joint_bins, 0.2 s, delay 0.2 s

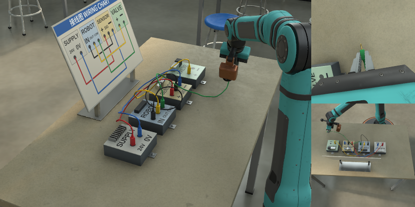R joints 57 5 107 -9 48 -148, 417 -603 54, 9 -35 -93, -99 -10 -6, 12. Camera 40 865 835, 38 -75 -54, -89 -45 1

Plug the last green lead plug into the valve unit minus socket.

132 130 118 148 147 137 0
